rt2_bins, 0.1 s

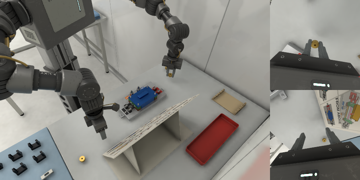R 521 -300 122, 0 0 -100, 87 -49 0, 71. L 616 247 67, 0 0 -100, 98 20 0, 23. Base. Camera 873 -543 797, -38 57 -73, 85 53 -2

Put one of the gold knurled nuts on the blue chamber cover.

0 128 128 128 128 128 128 91 128 111 132 128 128 151 254 128 128 128
